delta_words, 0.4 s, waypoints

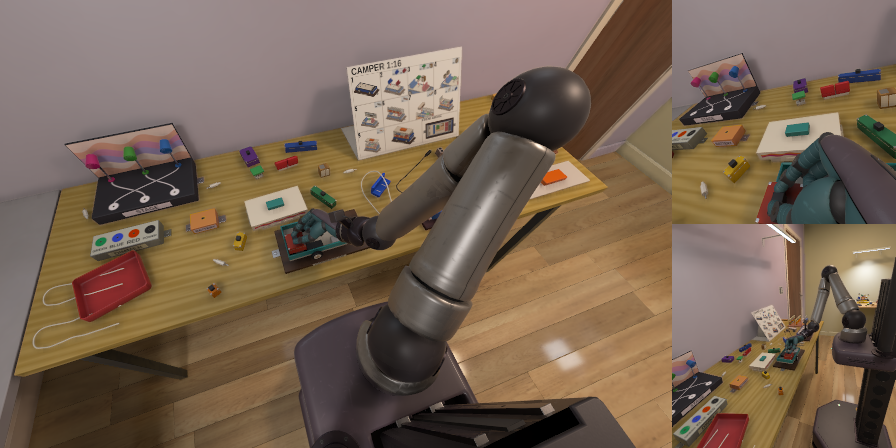R -104 639 383, -78 58 -25, -28 3 96, 0, tips 16 36 124, 17 58 126, 6 45 63, -10 43 55, -22 42 51. Base. Camera 733, 0 83 55, 100 0 0

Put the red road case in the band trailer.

R down 9 near 2 close 1t502515495i501486495m500500500r500500500l500500500 B500500500
